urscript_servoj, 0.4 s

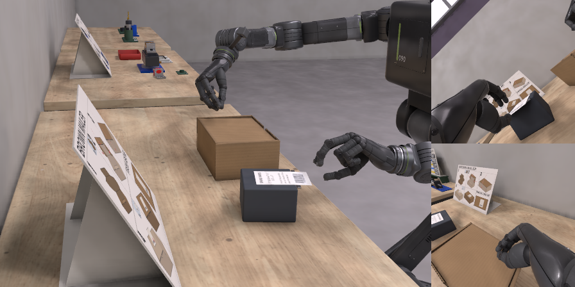R joints 83 23 -79 65 91 -45 33, 638 -8 143, -14 54 -83, 97 26 0, 0, tips 15 42 124, 24 50 125, 6 50 125, -10 42 60, -22 40 55. L joints -13 55 -1 108 -88 -16 135, 505 399 99, 87 -2 -49, -49 12 -86, 23, tips 15 -28 124, 24 -65 126, 6 -65 125, -10 -40 66, -21 -39 60. Torso joints 303. Base. Camera 979 1391 495, -22 -93 -31, -97 23 1
servoj([1.4407, 0.4054, -1.3774, 1.1318, 1.5810, -0.7939, 0.5702]) # right
rq_move(255) # right
set_thumb([0.015, 0.042, 0.124]) # right
set_index([0.024, 0.050, 0.125]) # right
set_middle([0.006, 0.050, 0.125]) # right
set_ring([-0.010, 0.042, 0.060]) # right
set_little([-0.022, 0.040, 0.055]) # right
servoj([-0.2237, 0.9663, -0.0195, 1.8809, -1.5371, -0.2795, 2.3548]) # left
rq_move(195) # left
set_thumb([0.015, -0.028, 0.124]) # left
set_index([0.024, -0.065, 0.126]) # left
set_middle([0.006, -0.065, 0.125]) # left
set_ring([-0.010, -0.040, 0.066]) # left
set_little([-0.021, -0.039, 0.060]) # left
set_torso([0.303])
set_base([0.000, 0.000, 0.0000])

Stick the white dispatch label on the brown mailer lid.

rq_move(254) # right
set_thumb([0.015, 0.045, 0.123]) # right
set_index([0.023, 0.049, 0.125]) # right
set_middle([0.006, 0.049, 0.124]) # right
set_little([-0.021, 0.040, 0.055]) # right
servoj([-0.0573, 0.8920, -0.1376, 1.7663, -1.6077, -0.2532, 2.3685]) # left
rq_move(201) # left
set_thumb([0.015, -0.029, 0.124]) # left
set_index([0.024, -0.064, 0.126]) # left
set_middle([0.006, -0.064, 0.125]) # left
set_little([-0.021, -0.039, 0.059]) # left
set_base([0.000, 0.000, -0.0002])
